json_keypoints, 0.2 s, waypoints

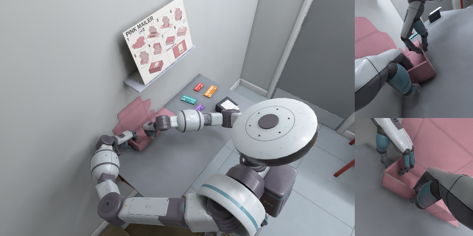R 698 -3 899, -2 2 -100, 100 4 -2, 0, tips 21 48 152, 28 65 154, 6 65 153. L 768 118 889, 1 -17 -98, -10 98 -18, 39, tips 22 -31 152, 29 -89 154, 6 -91 155. Base. Camera -16 449 2212, 41 -42 -81, -76 -65 -5
{"right": {"points": [700.4, -5.5, 1018.6, 688.3, -3.5, 898.8, 708.3, -2.7, 898.4], "thumb": [21.2, 47.6, 152.2], "index": [27.7, 64.9, 154.0], "middle": [6.4, 65.1, 153.5]}, "left": {"points": [766.6, 139.3, 1007.0, 765.3, 147.3, 883.7, 771.2, 89.3, 894.0], "thumb": [22.0, -30.9, 152.2], "index": [29.3, -89.4, 154.1], "middle": [5.7, -91.4, 154.5]}, "base": [0.0, 0.0, 0.000]}

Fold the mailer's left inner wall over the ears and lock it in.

{"right": {"points": [701.1, -6.1, 1018.8, 689.1, -4.2, 899.0, 709.1, -3.5, 898.7], "thumb": [23.4, 77.1, 138.5], "index": [28.5, 49.6, 147.6], "middle": [6.9, 60.6, 151.6]}, "left": {"points": [766.4, 139.2, 1007.5, 765.8, 140.7, 885.4, 770.3, 95.6, 893.5], "thumb": [22.1, -38.1, 151.2], "index": [29.2, -82.0, 153.3], "middle": [5.8, -85.8, 153.2]}, "base": [0.1, 0.0, 0.000]}
